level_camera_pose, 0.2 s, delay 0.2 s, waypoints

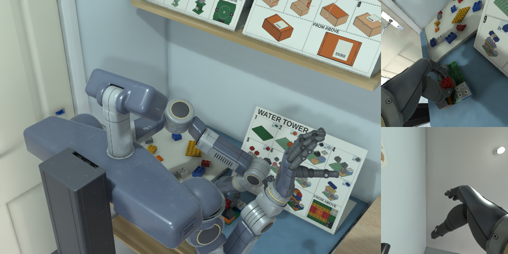R 317 699 881, 91 -42 -8, -40 -90 16, 96, tips 15 -12 123, 21 106 124, 4 106 125, -13 107 122, -28 104 102. L 133 1183 1225, 0 100 1, 76 1 -65, 25, tips 15 -26 124, 24 -66 125, 7 -67 125, -10 -42 56, -22 -42 51. Base. Camera 1229, 0 58 82, 100 -1 0
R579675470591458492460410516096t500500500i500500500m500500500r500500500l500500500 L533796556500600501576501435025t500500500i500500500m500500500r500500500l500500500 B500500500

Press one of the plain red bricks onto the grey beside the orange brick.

L533798556500600500576500435011t504464485i497518494m499518493
